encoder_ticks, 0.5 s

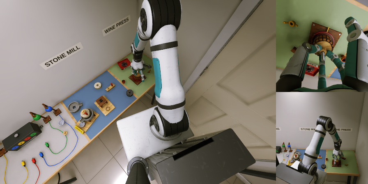R joints 6 36 112 0 32 -84, 545 -50 79, 0 0 -100, 21 98 0, 17, tips 0 -15 146, 89 -29 145, 11 15 146, -9 13 147, -89 -29 145. Torso joints 773. Camera 2 163 850, 43 -17 -89, -37 -93 0
2116,2455,3325,2046,2410,1094,17,0,-15,146,89,-29,145,11,15,146,-9,13,147,-89,-29,145,773

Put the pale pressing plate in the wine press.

2116,2451,3326,2046,2413,1094,28,0,-22,146,93,-31,143,15,21,147,-14,20,147,-93,-30,143,773
